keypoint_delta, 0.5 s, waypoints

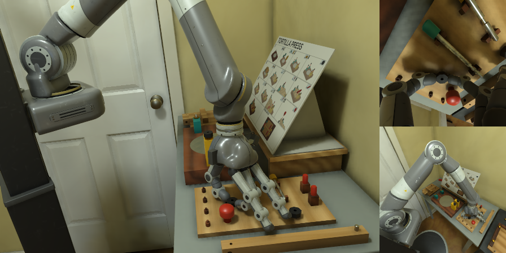R 55 440 592, -3 99 -12, 64 -7 -77, 22, tips 0 -25 159, 30 125 157, 0 20 161, -30 124 157. Base. Camera 461, -4 36 93, 99 11 0

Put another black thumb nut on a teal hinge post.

R500500500511499487489501513t500506496i500489509m500489495r500490508 B500500500
